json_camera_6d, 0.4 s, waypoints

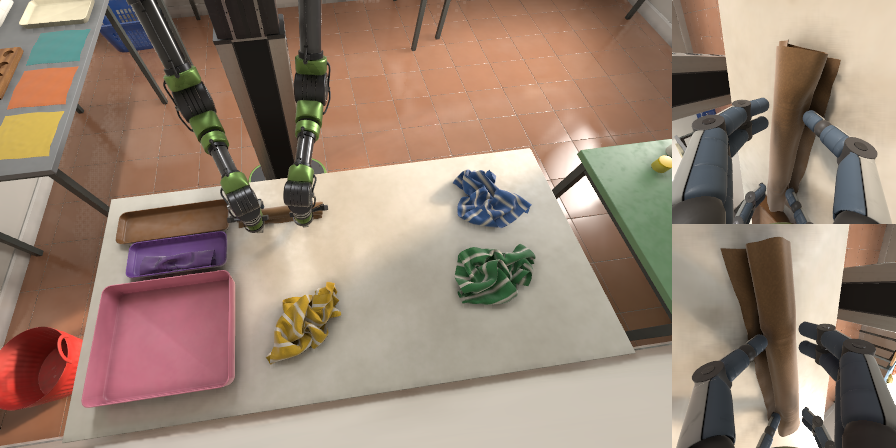R -277 -36 1156, -7 -18 98, -12 -98 -18, 34, tips 0 -27 146, 12 24 147, -12 24 146. L -118 -57 1164, -7 -17 98, 12 98 18, 38, tips 0 30 147, 12 -25 147, -12 -25 147. Base. Camera 1057, -1 -44 -90
{"right": {"position": [-0.277, -0.036, 1.156], "rotation": [-0.991, 0.127, -0.049, -0.116, -0.976, -0.182], "gripper": 0.034, "thumb": [0.000, -0.027, 0.146], "index": [0.012, 0.024, 0.147], "middle": [-0.012, 0.024, 0.146]}, "left": {"position": [-0.118, -0.057, 1.164], "rotation": [0.990, -0.135, 0.049, 0.124, 0.976, 0.178], "gripper": 0.038, "thumb": [0.000, 0.030, 0.147], "index": [0.012, -0.025, 0.147], "middle": [-0.012, -0.025, 0.147]}, "base": [0.000, 0.000, 0.000]}

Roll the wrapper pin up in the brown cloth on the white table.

{"right": {"position": [-0.278, -0.046, 1.156], "rotation": [-0.991, 0.127, -0.049, -0.131, -0.985, 0.108], "gripper": 0.032, "thumb": [0.000, -0.025, 0.146], "index": [0.012, 0.024, 0.147], "middle": [-0.012, 0.023, 0.146]}, "left": {"position": [-0.119, -0.066, 1.163], "rotation": [0.990, -0.137, 0.047, 0.141, 0.983, -0.114], "gripper": 0.032, "thumb": [0.000, 0.025, 0.145], "index": [0.012, -0.024, 0.147], "middle": [-0.012, -0.024, 0.146]}, "base": [0.000, 0.000, 0.000]}
